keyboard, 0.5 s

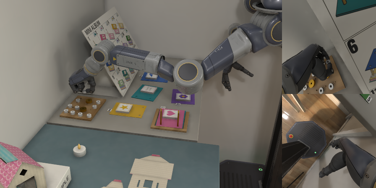R 463 640 1351, 62 76 -18, -76 64 9, 96, tips 15 -12 123, 21 106 124, 4 106 125, -13 107 122, -28 104 102. L -221 572 1103, 5 98 18, 96 0 -27, 3, tips 18 -33 106, 18 -59 108, 6 -44 64, -9 -41 57, -21 -40 52. Base. Camera 1401, 0 46 89, 100 0 0

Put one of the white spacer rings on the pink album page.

L> d84 r33 s52 e7 x3 middle 0 -1 -1 ring -1 -2 -2 little -1 -2 -2
